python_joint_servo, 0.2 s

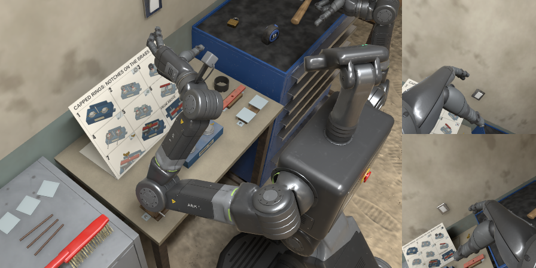R joints 5 52 69 128 92 -88 69, 307 -411 405, 57 75 -34, 81 -56 15, 96, tips 15 -12 123, 24 105 124, 6 106 125, -10 40 66, -21 39 60. L joints 67 15 -17 132 29 -93 100, 442 61 503, 48 -86 -16, -87 -44 -25, 96, tips 15 12 123, 23 -106 124, 6 -106 125, -10 -40 66, -21 -39 60. Torso joints 306. Base. Camera -118 660 1157, 39 -48 -78, -77 -63 0
right.servo_j([0.096, 0.901, 1.203, 2.240, 1.606, -1.529, 1.210])
right.gripper.move(0.096)
right.move_thumb(0.015, -0.012, 0.123)
right.move_index(0.024, 0.105, 0.124)
right.move_middle(0.006, 0.106, 0.125)
right.move_ring(-0.010, 0.040, 0.066)
right.move_little(-0.021, 0.039, 0.060)
left.servo_j([1.171, 0.269, -0.289, 2.311, 0.510, -1.615, 1.740])
left.gripper.move(0.096)
left.move_thumb(0.015, 0.012, 0.123)
left.move_index(0.023, -0.106, 0.124)
left.move_middle(0.006, -0.106, 0.125)
left.move_ring(-0.010, -0.040, 0.066)
left.move_little(-0.021, -0.039, 0.060)
torso.move(0.306)
base.move(0.000, 0.000, 0.000)

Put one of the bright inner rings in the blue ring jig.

right.servo_j([0.135, 0.934, 1.035, 2.221, 1.610, -1.440, 1.063])
right.move_ring(-0.010, 0.041, 0.066)
right.move_little(-0.021, 0.039, 0.059)
left.servo_j([1.173, 0.268, -0.289, 2.310, 0.511, -1.615, 1.739])
left.move_middle(0.005, -0.106, 0.125)
left.move_little(-0.021, -0.039, 0.059)
